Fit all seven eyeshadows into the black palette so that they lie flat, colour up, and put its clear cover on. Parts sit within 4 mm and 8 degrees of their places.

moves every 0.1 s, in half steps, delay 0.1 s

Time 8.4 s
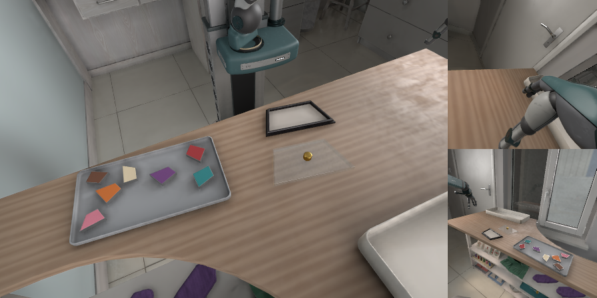C551 R637590396501600501577500437096t515488623i521606624m504606625e543527466

hold
Rm500498500
Ri498500500m500481499
Ri496500500m500456485
Ri495500500m501444462
Rm502458456
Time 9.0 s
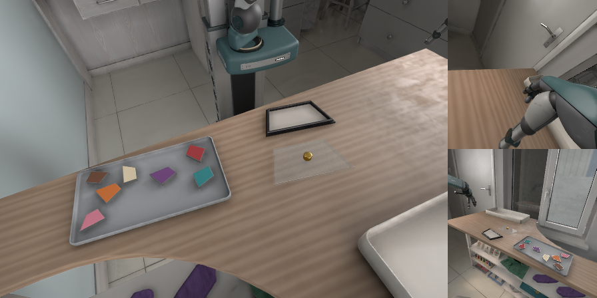C551 R637590396501600501577500437087t515488623i518605624m504573618e543527466

Ri498500500m502481468
Rm501496486
Rm501499493
Rm500500495
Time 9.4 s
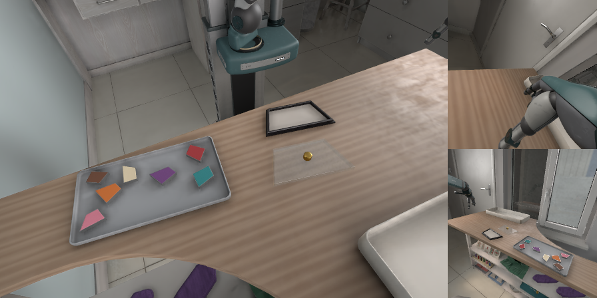C551 R637590396501600501577500437072t515488623i516605624m506544578e543527466

B495500494
B484500479
R498498500 B471501460
R496496502 B462502448
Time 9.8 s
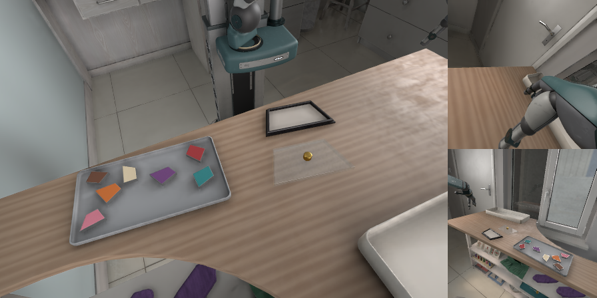C551 R632591395500600501575500434072t515488623i516605624m506544574e542527468

B462502448
B470501461
B484500479
B495500489
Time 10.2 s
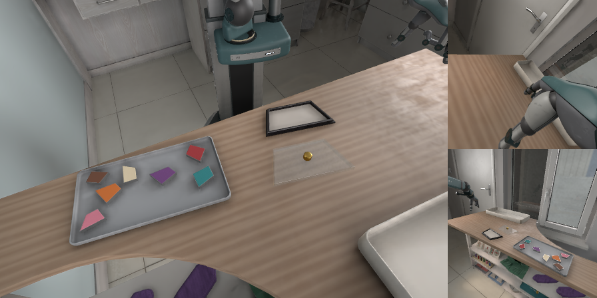C551 R613590394501600500566500425072t515488623i516605624m506544574e533527478

R502502498 B501500484
R500502498 B501500470
R498500500 B501500455
B500500443
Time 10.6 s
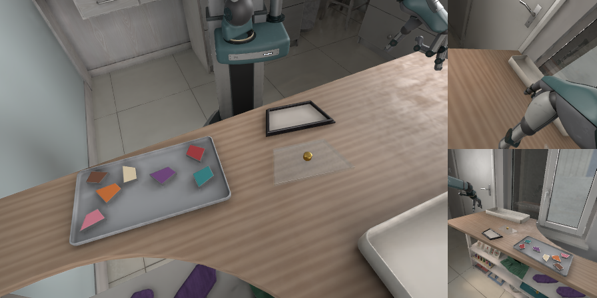C551 R605590388501600501561500421072t515488623i516605624m506544574e531527477

R498498500 B500500433
B500500426
R498500500 B500500423
R498500498 B500500422
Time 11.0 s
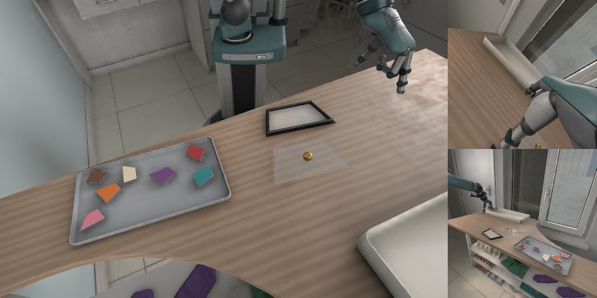C551 R577590371501600500545500410072t515488623i516605624m506544574e522527473

B500500423
B500500428
B500500435
B500500445
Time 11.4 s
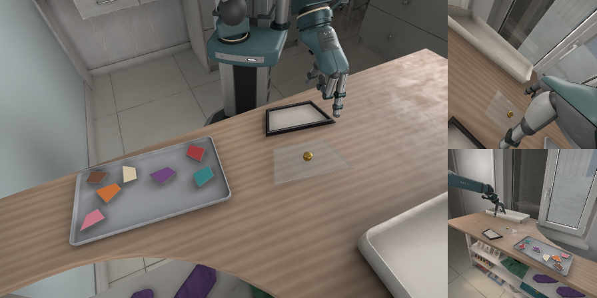C551 R543590359501600500524500403072t515488623i516605624m506544574e511527471

R500500500 B500500457
R502500500 B500500471
B500500486
R502500502 B505500493
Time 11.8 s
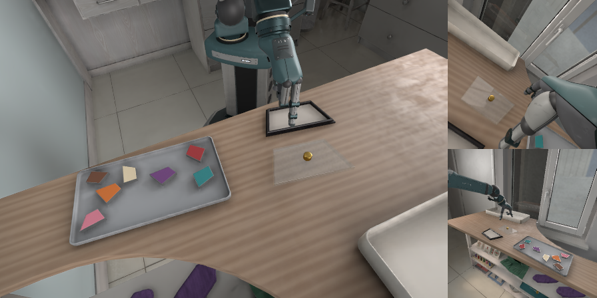C551 R525590355501600500513500401072t515488623i516605624m506544574e504527470

B518500491
B535499481
B549499473
B556498469
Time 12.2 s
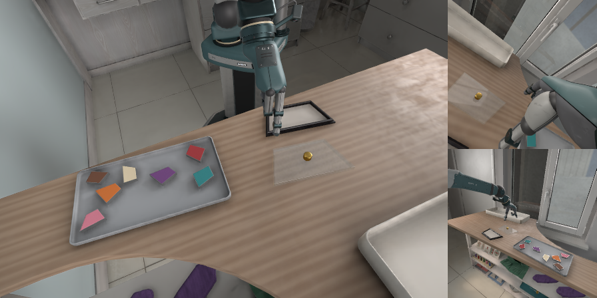C551 R514590347501600500509500400072t515488623i516605624m506544574e499527465

R500500500 B558498468
B554499470
B544499477
B529499483
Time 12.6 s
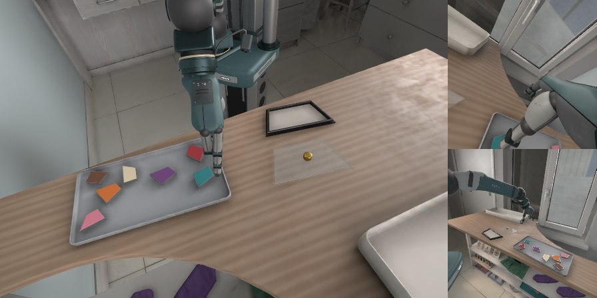C551 R487591326501600500501500400072t515488623i516605624m506544574e482527445

R504496504 B513500491
hold
hold
hold
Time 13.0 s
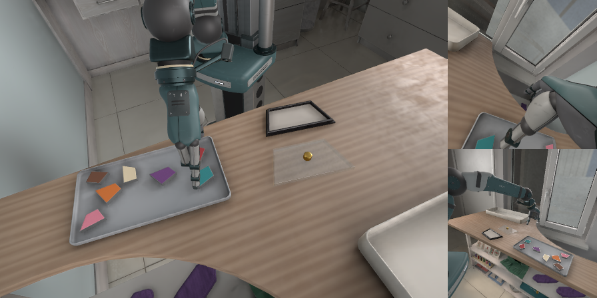C551 R481590323501600500499500400072t515488623i516605624m506544574e477527439

hold
hold
R500500500
hold
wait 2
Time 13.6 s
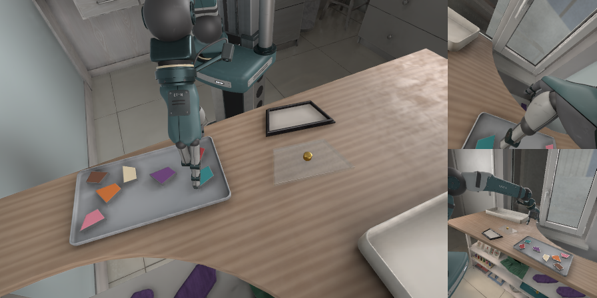C551 R481590323501600500499500400072t515488623i516605624m506544574e477527439

R494506498492504498500t500505501i499495501
R490512498482508495500t500512501i499489501
R484514499470514493500t500513501i500487501
R478510503462516488500t500512498i500487494
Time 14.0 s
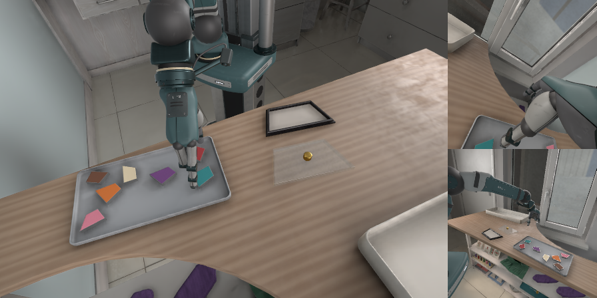C551 R479592322503600492495492400060t515496624i515597625m506544574e476526441

R475508515455518486500t500511493i500487488
R479504531449518486500t500513485i501488483
R484504549447516484500t500510485i500496493
R487504561449514484500t500504491i501497494
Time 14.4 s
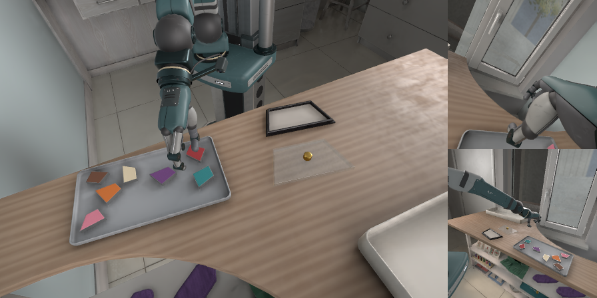C551 R475593325510591459480462410034t516512614i516579611m506544574e476522451

R493506568453510484500t500501498i500500499
R499506570459506486500t500502500i500496498m500500498
R505504568464504488500t500501499i499500500m500499500
R505504562470502489500t500503499i500498500m500500499
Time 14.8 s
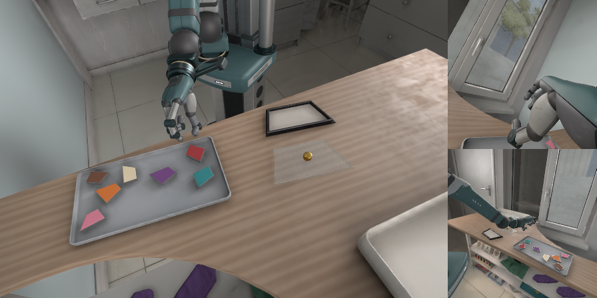C551 R474593338516572432469438428030t516515609i516577609m506544573e476519462

R506504550478502491500t500499499i500502500m500500501
R504502536484500493500t500501500i500499499
R503500520t500503500i500497499m500500498
R502500506496500500500t500505499i501495498m500500497
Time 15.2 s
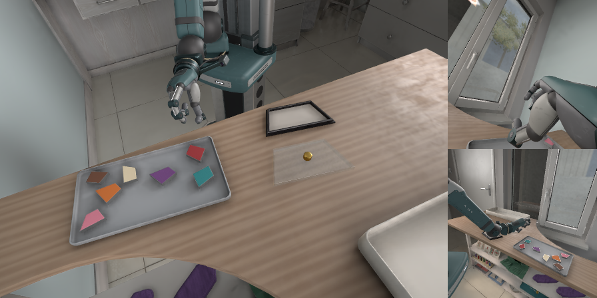C551 R475593347519560422465430438029t516516608i516577609m506543574e476518465

Rt501506498i501495498m500500497
Rt500497499i500503500m500500502
R500500500m500500503
hold
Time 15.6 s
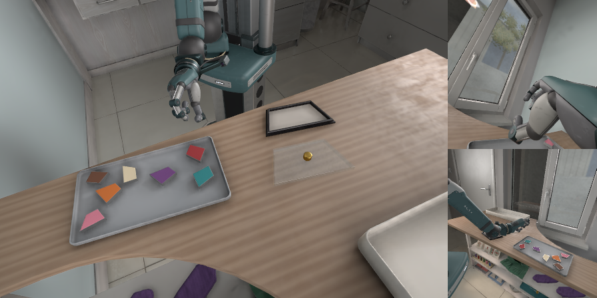C551 R475593347519559422465429438025t516519607i516575607m506543572e476518465

hold
hold
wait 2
R500504498512500503500
R500508496524498507500
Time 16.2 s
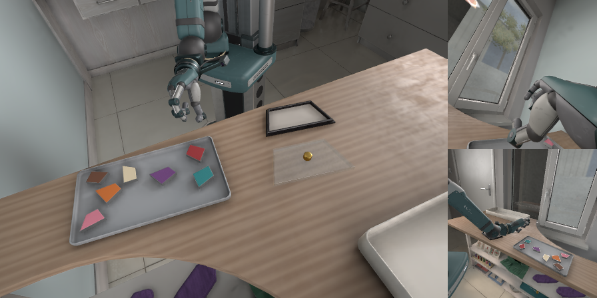C551 R475594347519560422465430438030t516516607i516578608m506544574e476518465

R502512494538496512500
R502518490547494514500
R501522488555492517500
R501522488557490517500
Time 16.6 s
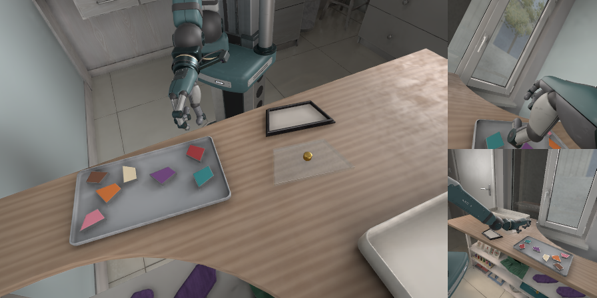C551 R476598346514580442473447420030t516516607i516578608m506544574e476518470

R500524490559488517500
R500524490559486515500
R501526488557486513500
R502524490552486510500
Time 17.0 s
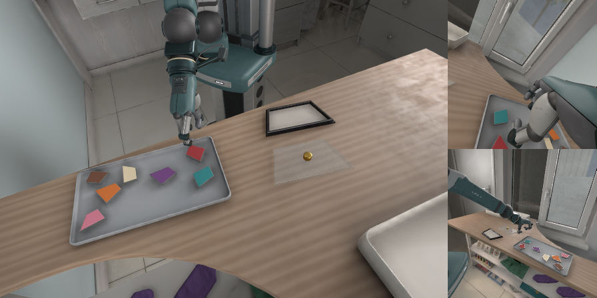C551 R476603345507598481485482403030t516516607i516578608m506544574e476518465

R502522492544486508500
R500518494536488506500
R500514494528490505500
R500510496520492503500
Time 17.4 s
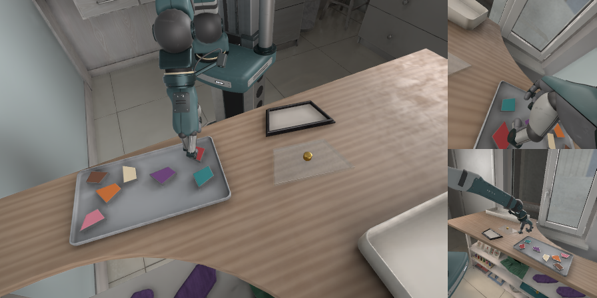C551 R476607345502599510494511401030t516516607i516578608m506544574e476521452

R500506498
R500502500504500500500
hold
R500500500500500500500
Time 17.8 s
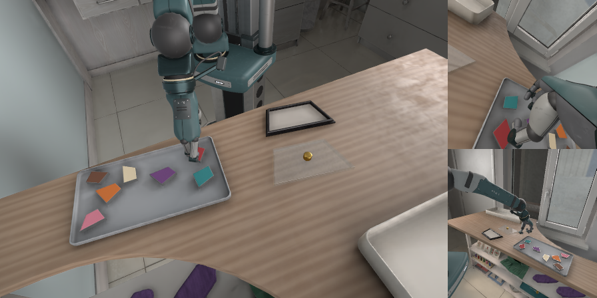C551 R476608345501598517496517402030t516516607i516578608m506544574e476523448

hold
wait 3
R500500498496508496500t499496504i499504504
R498500494490518492500
R498500490485528485500
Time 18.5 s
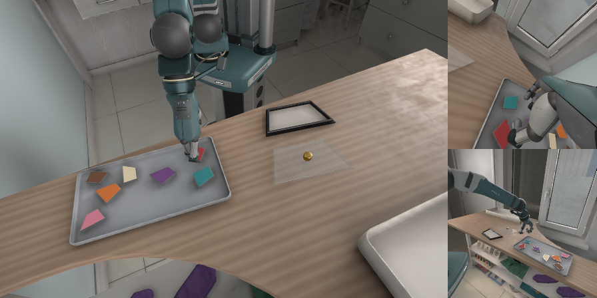C551 R476609344502599516495516402031t516515608i516579609m506544574e476523448

R499500488481536481500t500499501
R497500488477542475500
R497500486475544473500
R499500486475542471500
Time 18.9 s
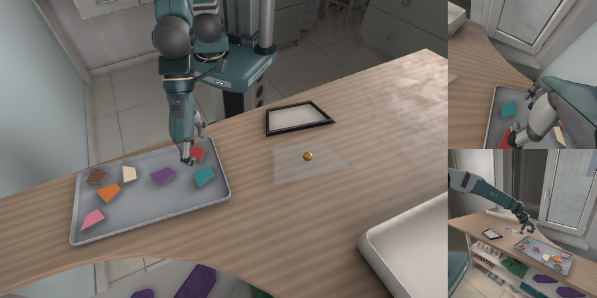C551 R476609341517598502473506404036t515512611i515582612m506544574e475522451

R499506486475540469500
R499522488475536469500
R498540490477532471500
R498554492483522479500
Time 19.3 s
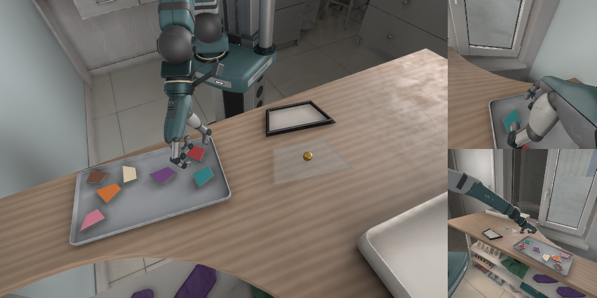C551 R477610337535591477447499415036t515512611i515582612m506544574e475521453

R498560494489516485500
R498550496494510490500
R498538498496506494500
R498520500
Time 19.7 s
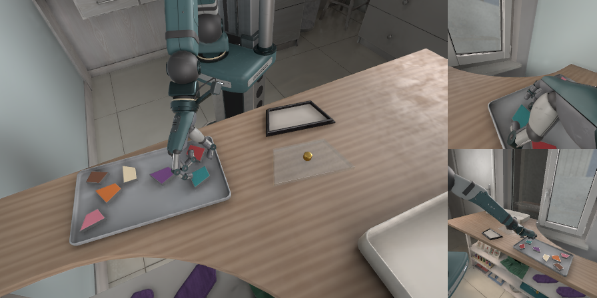C551 R477621336542583465436500423036t515512611i515582612m506544574e475523447

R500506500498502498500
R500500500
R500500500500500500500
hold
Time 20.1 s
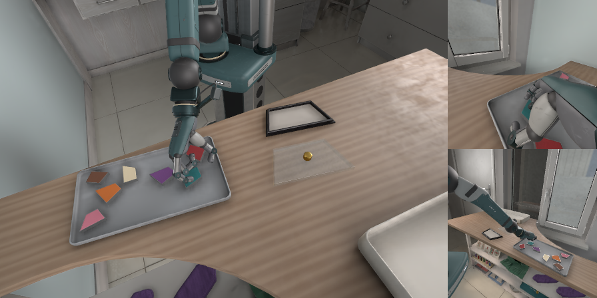C551 R477623335543582463435500424036t515512611i515582612m506544574e475524445

hold
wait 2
R496496500502494508500t502511495i502489496
R490492498505486516500t500503500i500497500
R486490495509478524500t501503496i501497496
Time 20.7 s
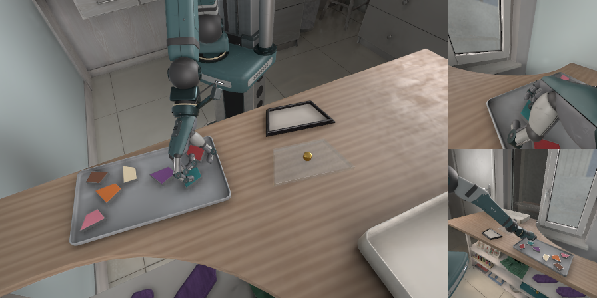C551 R476623335541584465437498422028t516517609i516576610m506544574e475524445

R482490495513472533500t500501498i500500498
R478492497514468537500t501506497
R476496497514464539500i500495500
R476498495514462539500
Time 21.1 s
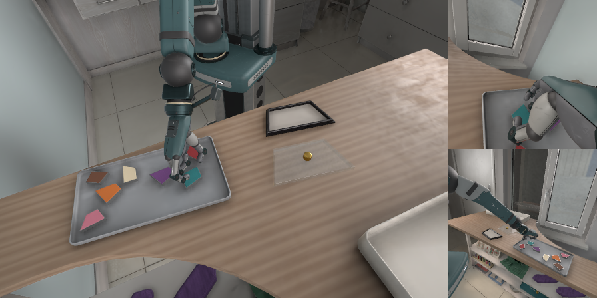C551 R472622335526594479456493411024t516520607i516575608m506544574e474524445

R478500495514462537500
R480500495515464533500t499497500i500499499
R480502497513466531500t500499500i501497499m500500499
R484508497511470525500t499497500i500499499m500500501
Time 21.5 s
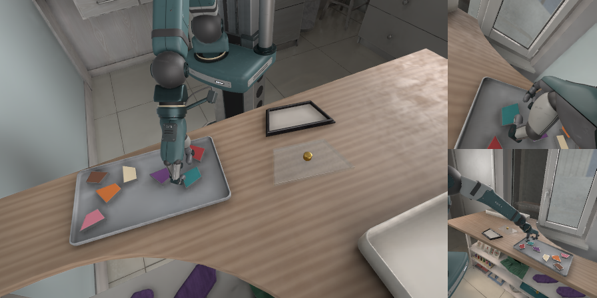C551 R467622335505600493483494402021t516522606i517571608m506544574e473525442

R486512497509476520500t500501499i500497499m500500499
R490512498505482514500t500501500i500499500m500500501
R492512500504486510500t500503500i500498500m500500499
R496506500502492506500t501502501i500502501m500500501
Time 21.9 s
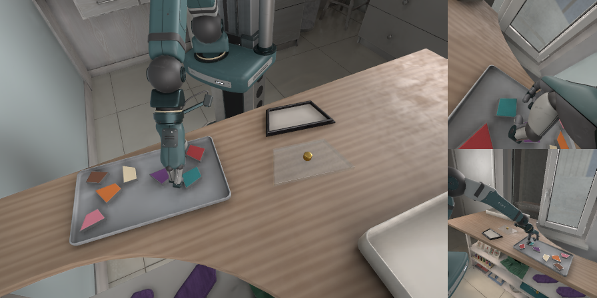C551 R464624334492600499499499400019t516522606i517569607m506543574e472527440

R498502500
hold
hold
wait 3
R500512500
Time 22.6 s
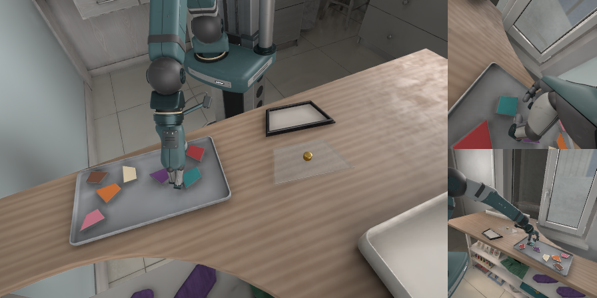C551 R463625334490600499502499400019t517523607i517571608m506544575e472527439

R498522500
R498524500
R500518498500498502500
R504512496500486510500
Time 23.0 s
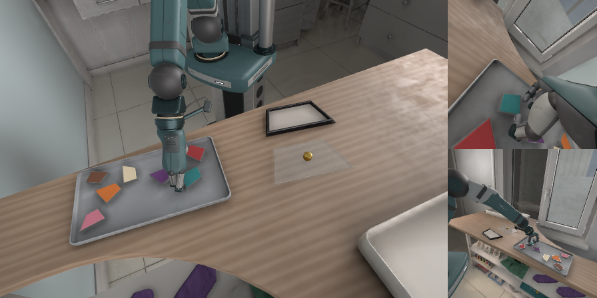C551 R463629334490600499502499400019t517523607i517571608m506544575e472528437

R508506492499472520500
R512500493497462528500
R514498493493458532500
R514500495490456534500
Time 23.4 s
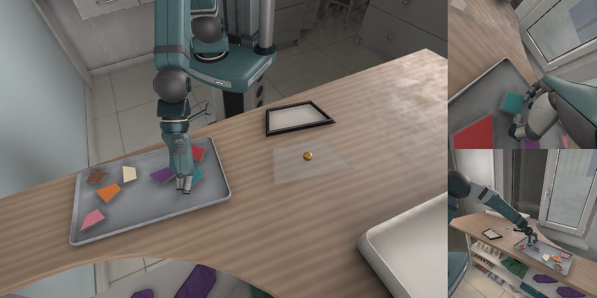C551 R464629333476597494523499403019t517523607i517571608m506544575e473529436

R514500495488458534500
R514500497484460533500
R516500499482464533500
R512502499483472527500
